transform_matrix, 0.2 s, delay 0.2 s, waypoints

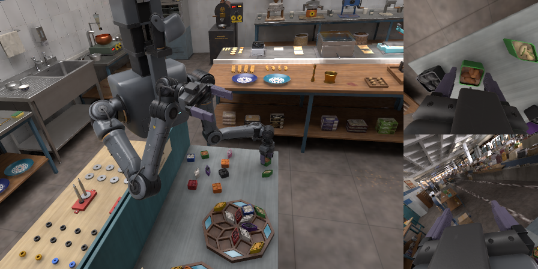R 502 -1 775, 95 30 -8, 27 -93 -26, 94. L 161 610 37, 0 -1 -100, 14 -99 1, 65. Base. Camera 1066 -426 1143, -71 44 -55, 57 81 -8
right matrix: 0.151 0.272 0.950 0.502 -0.228 -0.926 0.301 -0.001 0.962 -0.263 -0.078 0.775; gripper: 0.094
left matrix: 0.990 0.140 -0.003 0.161 0.140 -0.990 -0.006 0.610 -0.003 0.006 -1.000 0.037; gripper: 0.065
base: 0.000 0.000 0.000

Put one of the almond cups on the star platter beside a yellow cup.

right matrix: 0.156 0.269 0.950 0.502 -0.231 -0.926 0.300 -0.001 0.960 -0.266 -0.083 0.776
left matrix: 0.991 0.131 -0.001 0.161 0.131 -0.991 -0.003 0.610 -0.002 0.003 -1.000 0.031
base: 0.000 0.000 0.001
